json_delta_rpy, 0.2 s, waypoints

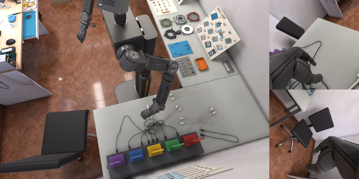R 336 -341 1039, 39 -18 -90, 42 91 1, 15, tips 13 20 105, 13 59 105, 6 37 62, -8 34 55, -18 33 50. L 24 415 857, -2 7 -100, -100 6 3, 15, tips 13 -20 105, 13 -59 105, 5 -36 62, -8 -34 55, -18 -33 50. Base. Camera 187 657 2103, -11 -36 -93, -95 32 -1

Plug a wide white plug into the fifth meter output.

{"right": {"position": {"x": -0.2, "y": -0.1, "z": 0.1}, "rotation": {"roll": 0.0, "pitch": 0.1, "yaw": 0.0}, "thumb": {"thumb_x": 0.1, "thumb_y": 0.0, "thumb_z": 0.0}, "index": {"index_x": -0.1, "index_y": -0.3, "index_z": 0.0}, "middle": {"middle_x": -0.1, "middle_y": -0.1, "middle_z": -0.5}, "ring": {"ring_x": 0.0, "ring_y": -0.1, "ring_z": -0.4}, "little": {"little_x": 0.4, "little_y": 0.0, "little_z": -0.7}}, "left": {"position": {"x": -46.0, "y": -34.7, "z": -6.8}, "rotation": {"roll": -11.2, "pitch": -0.4, "yaw": 1.0}, "thumb": {"thumb_x": -0.1, "thumb_y": -0.1, "thumb_z": 0.0}, "index": {"index_x": -0.3, "index_y": -0.1, "index_z": -0.1}, "middle": {"middle_x": -0.1, "middle_y": -0.1, "middle_z": 0.2}, "ring": {"ring_x": -0.1, "ring_y": 0.2, "ring_z": 0.1}, "little": {"little_x": -0.4, "little_y": 0.1, "little_z": -0.6}}, "base": {"forward": 0.0, "left": 0.1, "turn_left": 0.0}}
